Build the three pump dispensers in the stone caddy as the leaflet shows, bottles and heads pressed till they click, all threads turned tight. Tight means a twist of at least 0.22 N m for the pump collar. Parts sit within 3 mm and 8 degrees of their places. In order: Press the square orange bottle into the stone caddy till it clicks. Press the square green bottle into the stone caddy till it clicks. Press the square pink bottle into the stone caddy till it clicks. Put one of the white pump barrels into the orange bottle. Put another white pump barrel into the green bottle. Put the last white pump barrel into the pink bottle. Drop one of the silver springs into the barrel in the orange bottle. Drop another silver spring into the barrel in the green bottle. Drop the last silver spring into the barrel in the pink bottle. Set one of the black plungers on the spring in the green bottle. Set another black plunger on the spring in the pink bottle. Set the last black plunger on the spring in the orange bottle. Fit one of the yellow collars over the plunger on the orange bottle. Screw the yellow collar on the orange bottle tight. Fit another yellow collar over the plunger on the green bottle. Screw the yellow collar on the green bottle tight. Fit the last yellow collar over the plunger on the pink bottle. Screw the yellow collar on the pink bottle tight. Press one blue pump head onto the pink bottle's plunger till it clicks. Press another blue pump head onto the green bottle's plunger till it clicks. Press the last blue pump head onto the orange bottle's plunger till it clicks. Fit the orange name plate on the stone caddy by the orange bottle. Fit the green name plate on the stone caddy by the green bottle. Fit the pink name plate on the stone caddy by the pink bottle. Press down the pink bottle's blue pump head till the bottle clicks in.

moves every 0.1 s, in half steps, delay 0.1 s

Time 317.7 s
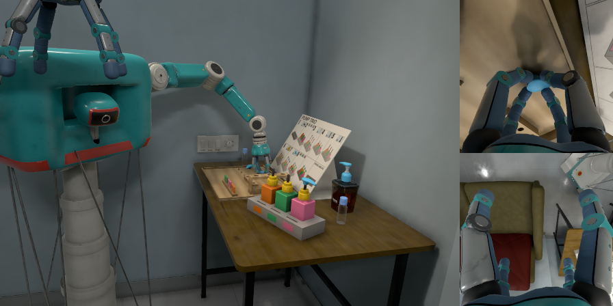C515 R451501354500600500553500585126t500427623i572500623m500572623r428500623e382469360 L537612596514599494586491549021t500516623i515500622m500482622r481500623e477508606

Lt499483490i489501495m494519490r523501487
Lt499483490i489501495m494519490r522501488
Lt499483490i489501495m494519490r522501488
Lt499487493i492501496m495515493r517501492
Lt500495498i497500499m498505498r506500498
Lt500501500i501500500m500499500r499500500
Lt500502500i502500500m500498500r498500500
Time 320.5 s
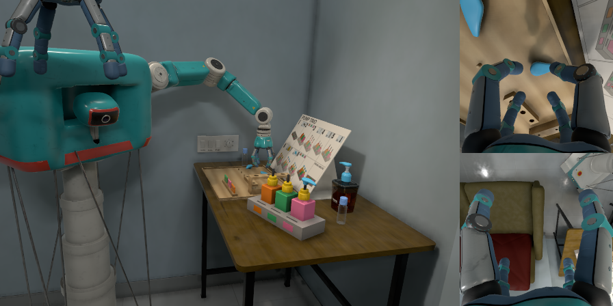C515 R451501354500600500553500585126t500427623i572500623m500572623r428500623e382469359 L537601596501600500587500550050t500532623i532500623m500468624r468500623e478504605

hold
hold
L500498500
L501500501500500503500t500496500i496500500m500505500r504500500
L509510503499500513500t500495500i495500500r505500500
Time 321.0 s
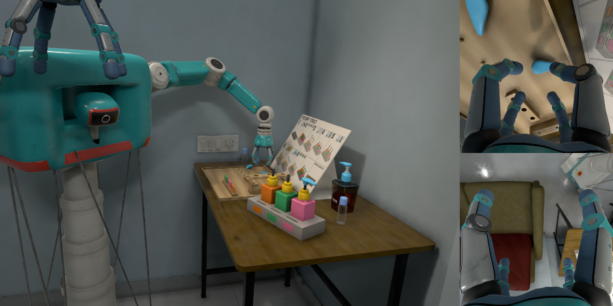C515 R451501354500600500553500585126t500427623i572500623m500572623r428500623e382469359 L537601596500600500587500550050t500532623i532500623m500468624r468500623e479504605

L517522503496500524500t500495500i495500500r505500500
L513532501496500527500t500497499i496500499m500505498r505500499
L504536499497500525500t500493498i491500497m500511496r510500497
L497532500t500499500i499500500m500501500r501500500
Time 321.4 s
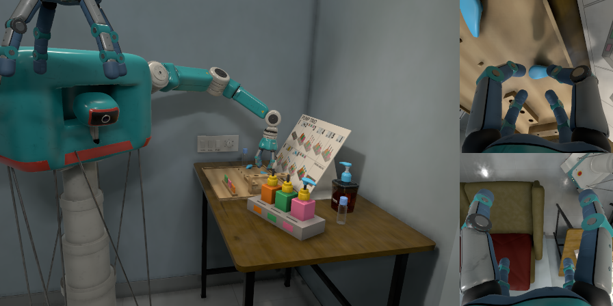C515 R451501354500600500553500585126t500427623i572500623m500572623r428500623e382469359 L539607596483598498585516550038t500526623i526500623m500475623r474500623e486519597

L494526500t500501501m500497501r498500501
L496512501500500500500m500495502
hold
L500498500
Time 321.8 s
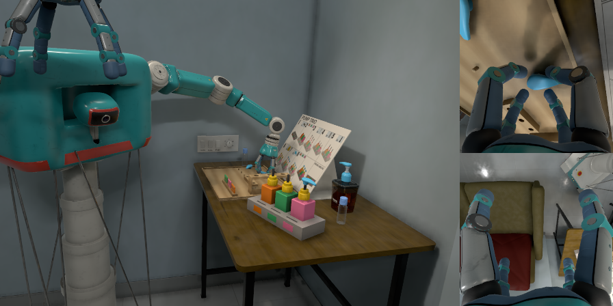C515 R451501354500600500553500585126t500427623i572500623m500572623r428500623e382469359 L538612596478598498584520550038t500526623i525500623m500475623r475500623e487522596

hold
Lt500496500i497500500m500504500r504500500
Lt500495500i496500500m500505500r505500500
L499498501t500495500i496500500m500505500r505500500
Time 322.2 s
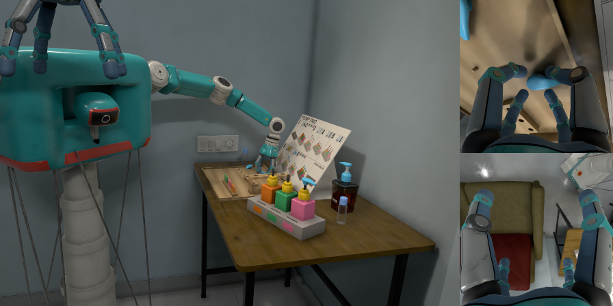C515 R451501354500600500553500585126t500427623i572500623m500572623r428500623e382469359 L538612596479598498584520550033t500523623i524500623m500477623r477500623e487522596

Lt500495500i496500500m500505500r505500500
Lt500495500i496500500m500505500r505500500
Lt500499500i496500500m500505500r501500500
Lt500501499i496500500m500501499
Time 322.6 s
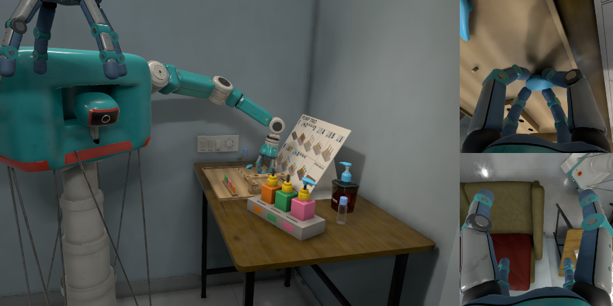C515 R451501354500600500553500585126t500427623i572500623m500572623r428500623e382469360 L538612596479598498584520550025t500519624i519500623m500481624r480500624e487522596

Li495500500m500500499
Lt500497499i499500500m500503499r504500499
Lt500495499i496500498m500506498r507500498
hold
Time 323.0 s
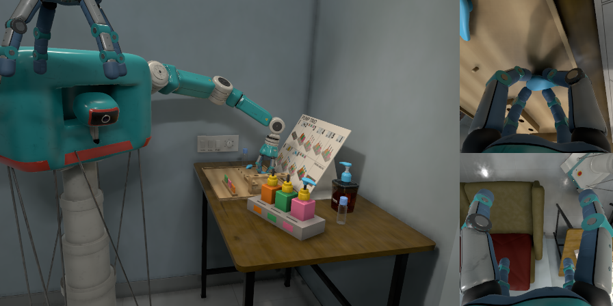C515 R451501354500600500553500585126t500427623i572500623m500572623r428500623e382469360 L538612596479598498584520550025t500519623i518500623m500481623r480500624e487522596

hold
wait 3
Lt500493497i492500496m500510496r510500495
Lt500489495i486500493m500516493r516500492
Lt500486493i483500491m500519490r519500490
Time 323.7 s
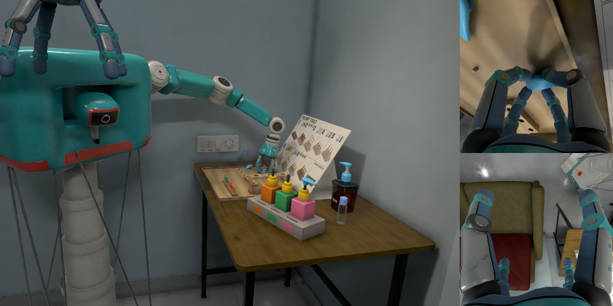C515 R451501354500600500553500585126t500427623i572500623m500572623r428500623e382469359 L538612596479598498584520550023t500519623i517500623m500483623r481500623e487522596

Lr519500490
Lt500486493
Li483500491m500518490r520500490
L499494501t500485493m501519490
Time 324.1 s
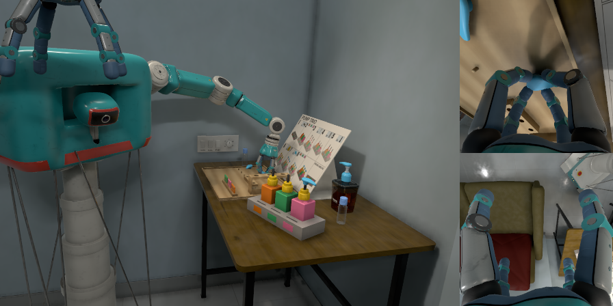C515 R451501354500600500553500585126t500427623i572500623m500572623r428500623e382469359 L538612596479598498584520550021t500518623i516500622m500484622r481500623e487522596

L497476500t500485492r521500489
L499456496i482500491m501520489
L500436477
L502428452500500497500
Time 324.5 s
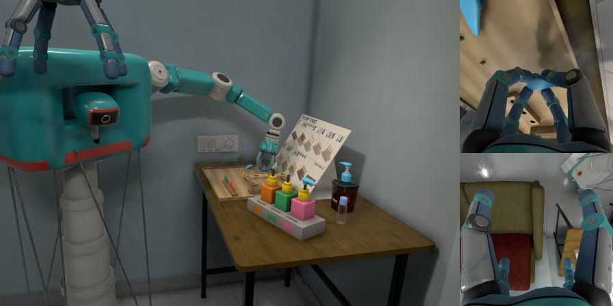C515 R451501354500600500553500585126t500427623i572500623m500572623r428500623e382469360 L538603594479598498585520550021t500518623i516500622m500484622r481500623e486516598

L505434429501498496500
L505446412501498496500
L505454404500500494500
L505458401500500494500
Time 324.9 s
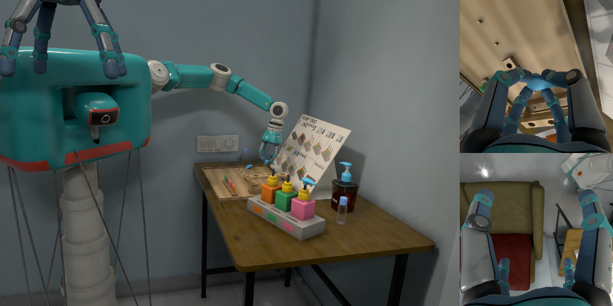C515 R451501354500600500553500585126t500427623i572500623m500572623r428500623e382469360 L540591575483599498585515550021t500518623i516500622m500484622r481500623e486508598

L506458402500500494500
L508458401500500494500
L506458402500500494500
L506458402500500494500
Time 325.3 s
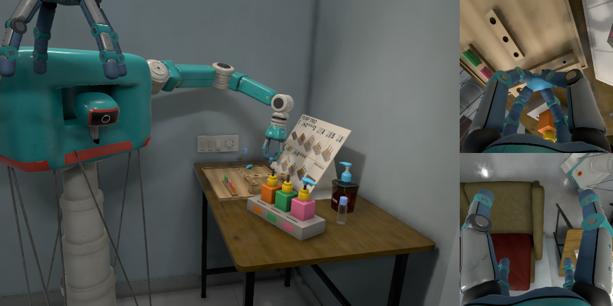C515 R451501354500600500553500585126t500427623i572500623m500572623r428500623e382469360 L542582553488599498586511551021t500518623i516500622m500484622r481500623e490508593

L506458400500500494500e531502460
L506458400500500494500
L506458402500500494500t500484492i483501491m501520489r521501489
L505460404503500494500
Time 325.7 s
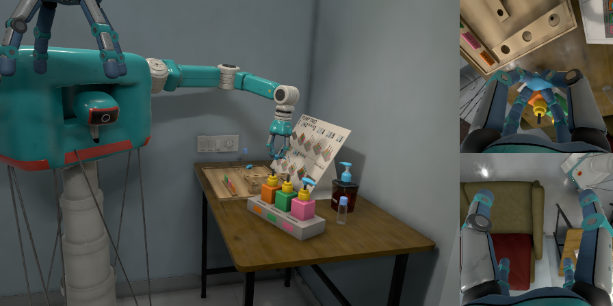C515 R451501354500600500552500585126t500427623i572500623m500572623r428500623e382469359 L543573531492600499586507551021t500518623i516500622m500484622r481500623e497509583

L508458401501500493500
L508458401500500494500
L505458401500500494500
L506462402500500494500
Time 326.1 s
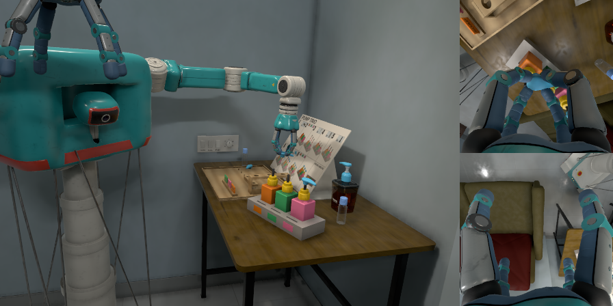C515 R451501354500600500553500585126t500427623i572500623m500572623r428500623e382469359 L545565509497600500586503551021t500518623i516500622m500484622r481500623e504509568

L506476405500500494500
L506494417
L502514446500500497500
L500528480t500484491i483501491m501520489r521501489
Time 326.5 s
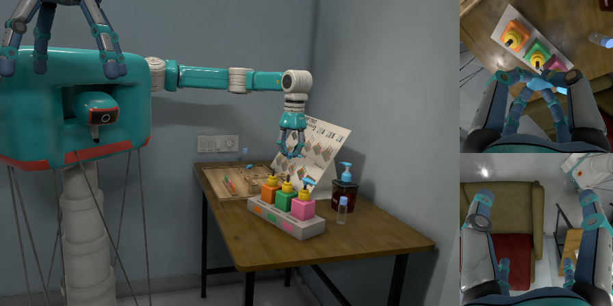C515 R451501354500600500553500585126t500427623i572500623m500572623r428500623e382469359 L547563491500600500586500551021t500518623i516500622m500484622r481500623e508511553

L499520499i483501492m501520489r521501489
L499504501i483501492m501520489r521501489
Li483501491m501520489r521501489
Li483501491m501520489r521501489
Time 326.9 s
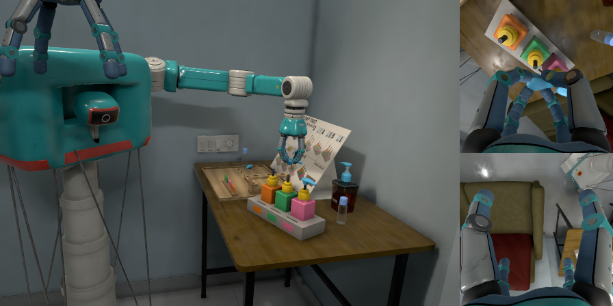C515 R451501354500600500553500585126t500427623i572500623m500572623r428500623e382469359 L547566491500600500586500551021t500518623i516500622m500484622r481500623e508512552

Li483501491m501520489r521501489
L497500503499502499500i483501491m501520489r521501489
L497504503499506499500i483502491m501520489r521501489
L499516501i483502491m502520489r521502489
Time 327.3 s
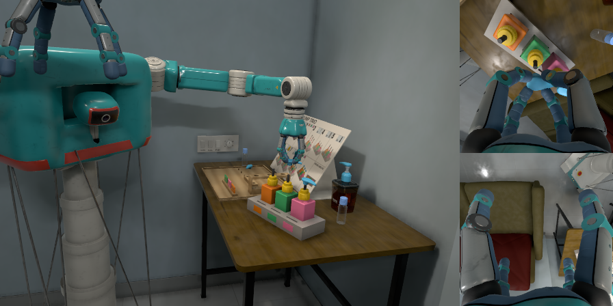C515 R451501354500600500553500585126t500427623i572500623m500572623r428500623e382469359 L546567491501600499587500549021t500518623i516500622m500484622r481500623e508512553

L499528501i483502491m502520489r521502489
L499530501i483502491m502520489r521502489
L499524501i483502491m502520489r521502489
L499516501i484502491m502520489r521502489
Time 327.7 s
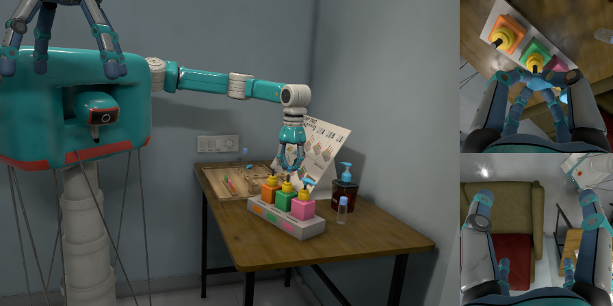C515 R451501354500600500553500585126t500427623i572500623m500572623r428500623e382469359 L547573491501600499588500548021t500518623i516500622m500484622r481500623e508515553

L499510501i484502492m502520489r521502489
L499506501500508500500t500483491i484502492m502520489r521502489
L499504501500514500500i484502492m502520489r521502489
L499504501500510500500i484502492m502520489r521502489
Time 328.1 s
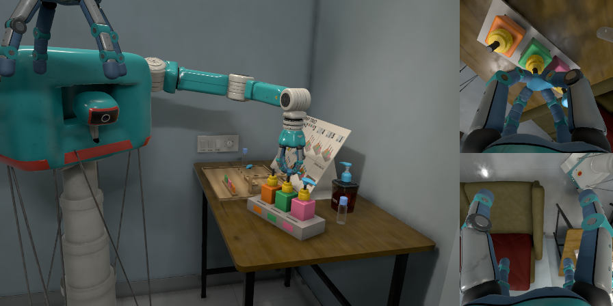C515 R451501354500600500553500585126t500427623i572500623m500572623r428500623e382469359 L547575491501600499590500544021t500518623i516500622m500484622r481500623e508516553

Li484502492m502520489r521502489
Li484502492m502520489r521502489
Li484502492m502520489r521502489
Li484502492m502520489r521502489
L499506501500504500500i484502492m502520489r521502489
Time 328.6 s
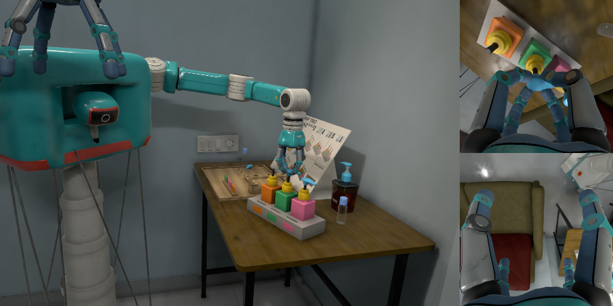C515 R451501354500600500553500585126t500427623i572500623m500572623r428500623e382469359 L547575491501600499591500542021t500518623i516500622m500484622r481500623e508516553

L499512501500510500500i484502492m502520489r521502489
L499514504500518500500i484502492m502520489r521502489
L499516504501524501500i484502492m502520489r521502489
L499518504501530501500i485502493m502520489r521502489
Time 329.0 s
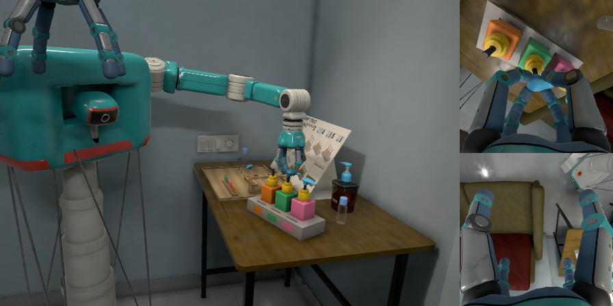C515 R450501354500600500553500585126t500427623i572500623m500572623r428500623e382469359 L547576490501600498595500531021t500518623i516500622m500484622r481500623e508517553

L499520504501534501500i485502493m502520489r521502489
L499520504501530501500i485502493m502520489r521502489
L499520504501526501500i485502493m502520489r521502489
L499520504501524501500t500485492i482500489r522500488
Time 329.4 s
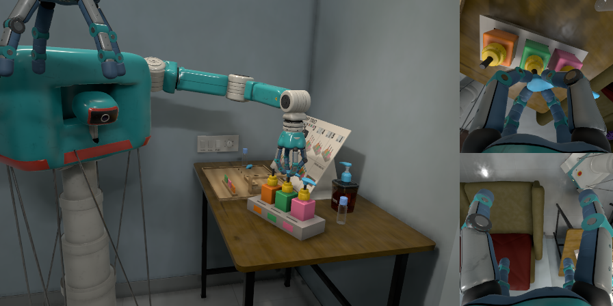C515 R450501354500600500553500585126t500427623i572500623m500572623r428500623e382469359 L547576490501600498600500509021t500518623i516500622m500484622r481500623e508517552

L499520504501524501500
L499520504501522501500
L499520504501522501500
L499520504501524501500
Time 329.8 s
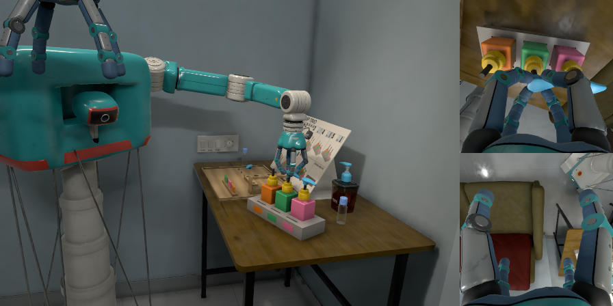C515 R450501354500600500553500585126t500427623i572500623m500572623r428500623e382469359 L547577490500600498600500492021t500518623i515500621m500484622r481500623e508517552

L499516504500522500500
L497514503501514499500
hold
hold
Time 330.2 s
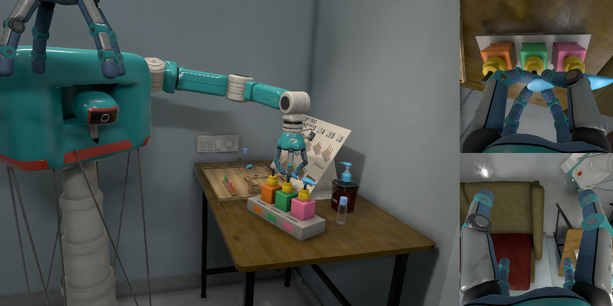C515 R450501354500600500553500585126t500427623i572500623m500572623r428500623e382469359 L546577490501600498598499481021t500518623i516500621m500484622r481500623e507517552

L499502504501494501500
L499492504501488501500
L499486504496490499500
L497482506493496496500
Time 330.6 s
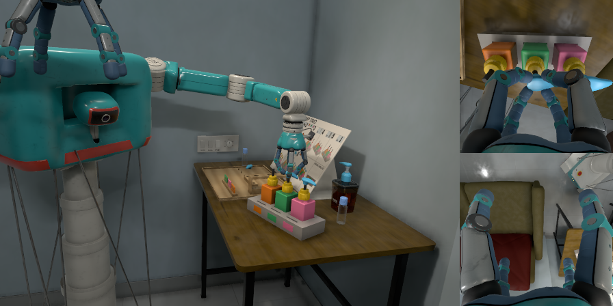C515 R451501354500600500553500585126t500427623i572500623m500572623r428500623e382469359 L546576491501600498599499486021t500518623i516500621m500484622r481500623e507516554

L496484504
L499490501499500499500
L500490500
hold
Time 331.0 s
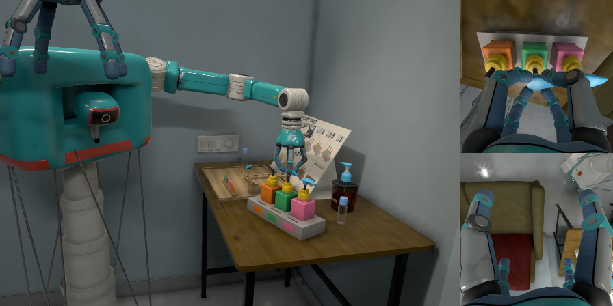C515 R451501354500600500553500585126t500427623i572500623m500572623r428500623e382469359 L546575491502600496599497487021t500518623i516500621m500484622r481500623e507516555

hold
hold
L500504500
L499514501
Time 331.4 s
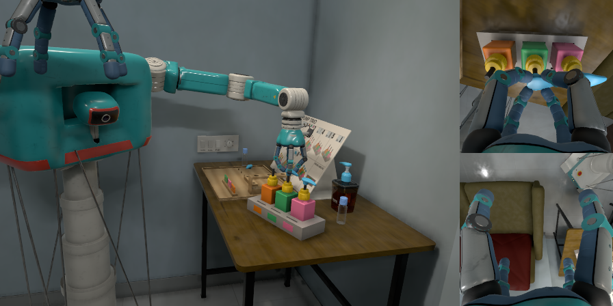C515 R451501354500600500553500585126t500427623i572500623m500572623r428500623e382469359 L546575491502600495599497487021t500518623i516500621m500484622r481500623e507516555

L497512503
L499504501
hold
L499500501
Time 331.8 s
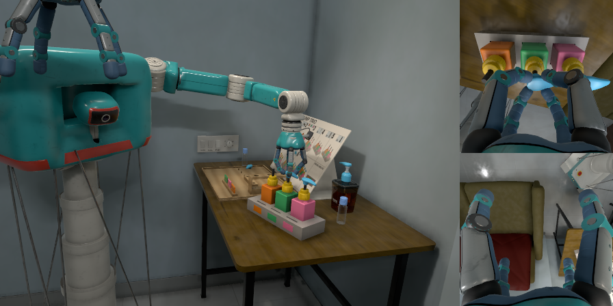C515 R451501354500600500553500585126t500427623i572500623m500572623r428500623e382469359 L546577491502600495599497487021t500518623i516500621m500484622r481500623e507517555

Lt500489495i486500493m500516492r516500492
Lt500496499i495500498m500506498r506500498
L499498501t500501500i501500500m500499500r499500500
L499496501t500502500i502500500m500498500r498500500
L499496501t500503500i503500500m500497500r497500500
L499492501t500504500i504500500m500496500r497500500
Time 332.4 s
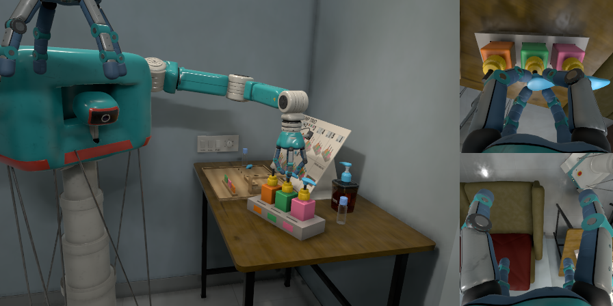C515 R451501354500600500553500585126t500427623i572500623m500572623r428500623e382469359 L546577491502600496599497487026t500521623i518500622m500482622r479500623e507517555

L499488501t500504500i505500501m500494501r495500500
L497486500i505500501m500494501r497500500
L499482499i504500501
L500478497504500501500i503500501
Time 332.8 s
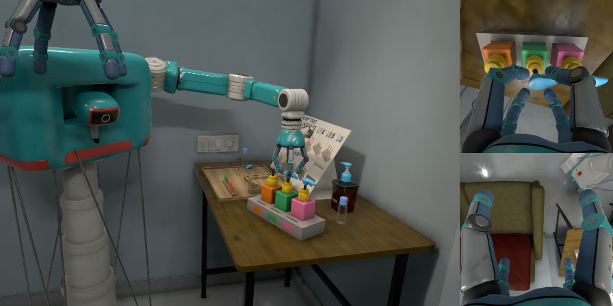C515 R451501354500600500553500585126t500427623i572500623m500572623r428500623e382469359 L546575491502600496599497487035t500525623i523500622m500476623r475500623e507515555

L500474497510500504500
L500482497507500504500
Li501500500
hold
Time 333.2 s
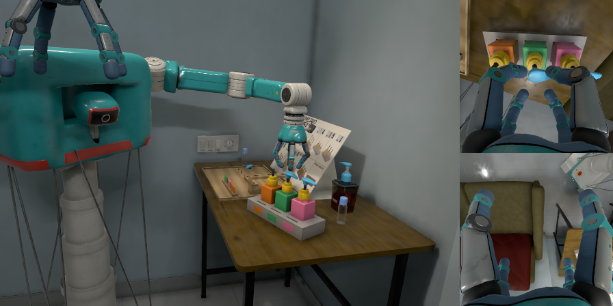C515 R451501354500600500553500585126t500427623i572500623m500572623r428500623e382469359 L547571490500600500599500487037t500525623i525500623m500475623r475500623e508514552

hold
hold
hold
L496512501500502500500t500499500i499500500m500501500r501500500
L494526500
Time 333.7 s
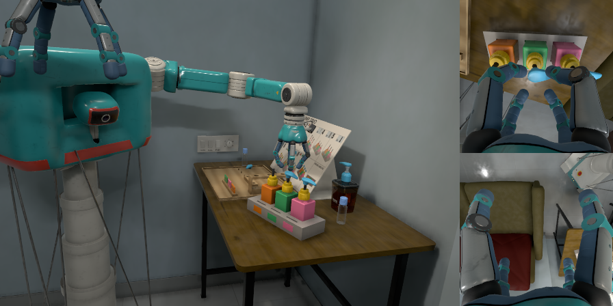C515 R451501354500600500553500585126t500427623i572500623m500572623r428500623e382469359 L547571490500600500599500487037t500525623i526500623m500475623r475500623e508514552

L494528500
L499520501
L499510501
hold
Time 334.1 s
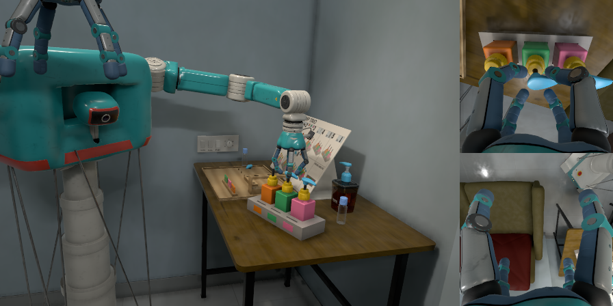C515 R451501354500600500553500585126t500427623i572500623m500572623r428500623e382469359 L546577490500600500599500486035t500524623i525500623m500476623r476500623e508517552

hold
Lt500495500i496500500m500505500r505500500
Li495500500r506500500
Lt500495500i495500500m500506500r506500500
Lt500496500i495500500m500506500
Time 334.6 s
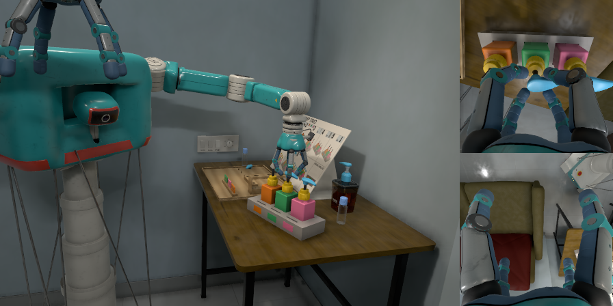C515 R451501354500600500553500585126t500427623i572500623m500572623r428500623e382469359 L546577490500600500599500486028t500521623i521500623m500479623r479500624e508517552

Lt500500499i495500500m500506500r501500499
Lt500500499i495500500m500501499r500500499
Lt500496499i498500499m500504498r505500498
Lt500492497i494500496m500508496r510500496
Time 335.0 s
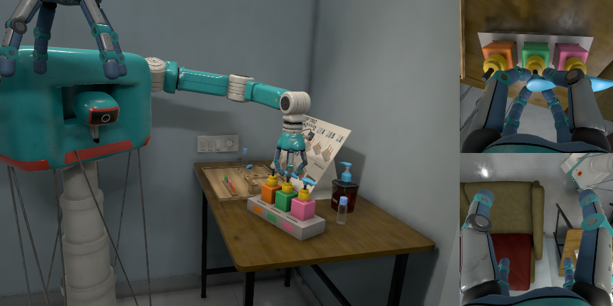C515 R451501354500600500553500585126t500427623i572500623m500572623r428500623e382469359 L546577490500600500599500486026t500521623i518500624m500482624r479500624e508517552

Lt500491497i492500496m500510496r512500496
hold
Li493500497
Lt500493497
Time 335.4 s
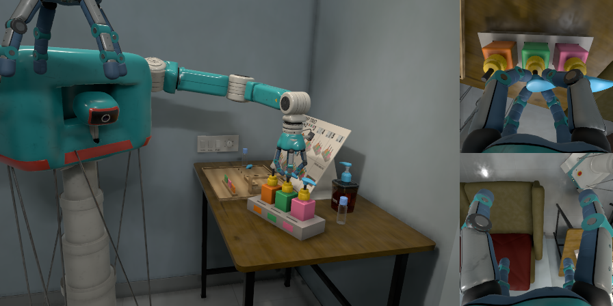C515 R451501354500600500553500585126t500427623i572500623m500572623r428500623e382469359 L546577490500600500599500486023t500519623i517500623m500483623r481500624e508517552

hold
L499498501497500500500t500491497i491500496m500511495r512500495
L500496503489498500500t500488495i487500494m500515493r517500492
L501494507480498497500m500516493
L499490507482498496500i487500493m499516492
L497486506487500496500
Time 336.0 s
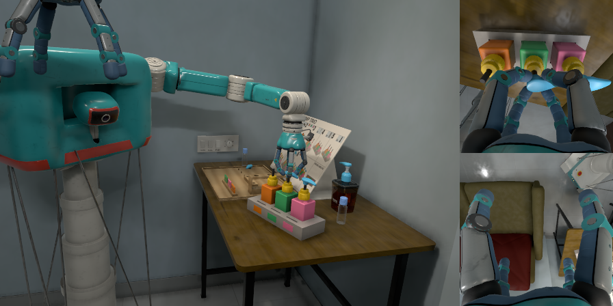C515 R451501354500600500553500585126t500427623i572500623m500572623r428500623e382469359 L546577491501600491599498487022t500519624i517500622m500483623r481500624e507517558

L499486501493500496500
L499488501
Lt500487494i486500494m499516492r518500491
Lt500486492i484500492m499518490r520500489
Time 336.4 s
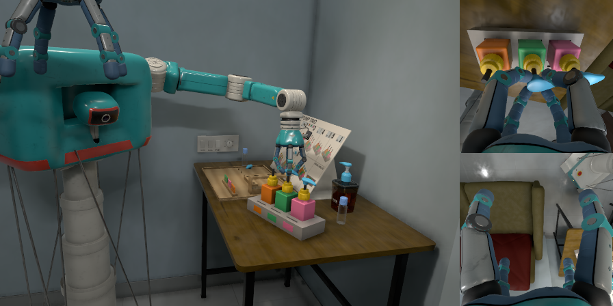C515 R451501354500600500553500585126t500427623i572500623m500572623r428500623e382469359 L546576491503599486599496487022t500519624i516500622m500483623r481500624e506517560

Lt500484492i482501491m499520489r522501488
Lt500484491i481501489m499521488r523501487
L499494499i482501490m499521489
L499504499i482501490m499521489
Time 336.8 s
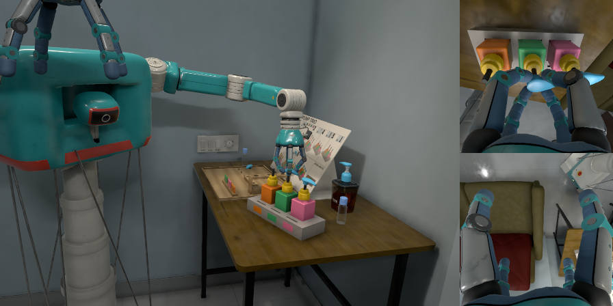C515 R451501354500600500553500585126t500427623i572500623m500572623r428500623e382469359 L546576491503599486599496487022t500518623i516500622m500483623r481500623e506517560

L499512501t500484492i482501490m499521488
L499512501t500486494i485501493m499518491r520501490
L499506501t500489495i488501494m499515493r517501492
Lm499515493r517501492
